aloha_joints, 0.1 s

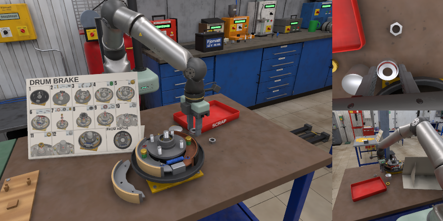R joints 9 58 39 79 -40 57 -58, 638 156 71, 0 0 -100, 99 12 0, 39. Torso joints 587. Camera 1232 -169 487, -84 31 -44, 37 93 -6
[0.150, 1.008, 0.687, 1.382, -0.691, 1.001, -1.004, 0.35, 0.587]

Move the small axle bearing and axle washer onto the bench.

[0.124, 1.043, 0.648, 1.385, -0.696, 0.951, -0.927, 0.00, 0.587]
